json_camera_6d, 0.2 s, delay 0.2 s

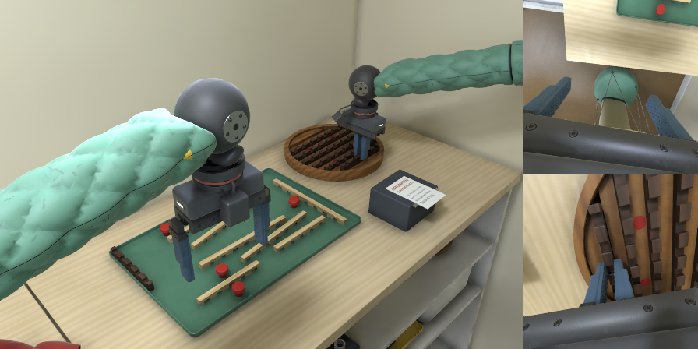R 274 -58 1414, 4 84 54, -68 -37 63, 11. L -50 107 709, 4 84 54, 81 -34 48, 110. Camera 769, -4 -84 -54
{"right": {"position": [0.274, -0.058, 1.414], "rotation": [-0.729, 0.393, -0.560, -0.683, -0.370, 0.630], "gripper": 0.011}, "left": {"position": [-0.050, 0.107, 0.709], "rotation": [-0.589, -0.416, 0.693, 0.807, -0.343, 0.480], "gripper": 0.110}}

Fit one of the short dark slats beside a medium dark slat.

{"right": {"position": [0.273, -0.051, 1.418], "rotation": [-0.728, 0.394, -0.561, -0.684, -0.368, 0.630], "gripper": 0.000}, "left": {"position": [-0.050, 0.107, 0.709], "rotation": [-0.589, -0.417, 0.692, 0.807, -0.344, 0.480], "gripper": 0.110}}
